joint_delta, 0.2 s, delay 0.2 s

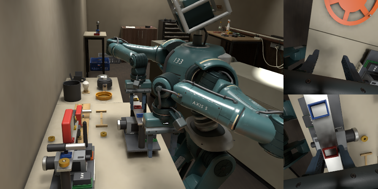R joints 95 24 -89 134 -84 89 20, 257 -49 173, -1 0 -100, 100 -1 -1, 39. L joints 111 100 -96 141 99 -102 -47, 249 359 202, 0 1 -100, 100 2 0, 57. Torso joints 403. Base. Camera 429 990 628, -17 -92 -35, -99 17 4

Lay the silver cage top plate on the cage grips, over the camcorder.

R500500500500500500500513 B500500500
